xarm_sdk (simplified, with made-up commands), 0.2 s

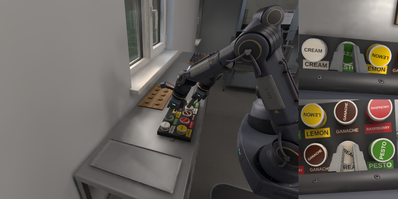R 442 -112 57, 44 0 -90, 1 -100 0, 16. L 524 19 56, 35 0 -93, 0 -100 0, 16. Base. Camera 335 729 556, 33 -81 -49, -93 -37 -3
right.set_servo_cartesian([442.4, -111.9, 56.7, -179.9, -26.1, 0.4])
right.set_gripper_position(121)
left.set_servo_cartesian([524.4, 19.3, 56.3, -179.9, -20.8, 0.2])
left.set_gripper_position(120)
base.move(0.0, 0.0, 0.0)

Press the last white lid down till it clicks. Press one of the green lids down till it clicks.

right.set_servo_cartesian([443.9, -116.0, 63.6, -180.0, -25.0, 0.4])
left.set_servo_cartesian([521.4, 19.8, 63.1, -179.9, -19.9, 0.1])
base.move(0.1, -0.3, 0.0)
